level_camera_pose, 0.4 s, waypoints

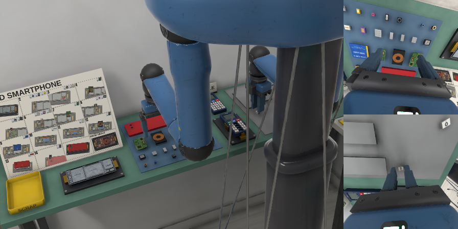R 248 974 1409, 0 100 0, 54 0 -84, 23. L -129 923 1244, 0 100 0, -94 0 -34, 94. Base. Camera 1006, -5 57 82, 100 9 0
R562744602500600500554500416023 L468731561500600500406500466094 B500500500

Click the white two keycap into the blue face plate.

R562747602500600500553500415023
